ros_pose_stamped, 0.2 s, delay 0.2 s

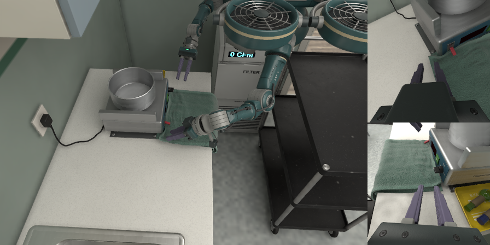R 399 159 968, 21 80 -56, 97 -25 1, 24. L 417 496 981, 71 -18 -68, -35 -93 -12, 24. Camera 338 1072 1796, 4 -62 -79, -100 -5 0
right_pose: {position: {x: 0.3986, y: 0.1590, z: 0.9685}, orientation: {x: -0.697, y: -0.543, z: -0.372, w: 0.285}}
right_gripper: {position: 0.0240}
left_pose: {position: {x: 0.4175, y: 0.4964, z: 0.9813}, orientation: {x: 0.896, y: -0.188, z: 0.401, w: 0.017}}
left_gripper: {position: 0.0240}

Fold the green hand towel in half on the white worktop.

right_pose: {position: {x: 0.3987, y: 0.1590, z: 0.9687}, orientation: {x: -0.697, y: -0.543, z: -0.372, w: 0.285}}
left_pose: {position: {x: 0.4181, y: 0.4880, z: 0.9782}, orientation: {x: 0.897, y: -0.185, z: 0.400, w: 0.027}}
left_gripper: {position: 0.0520}
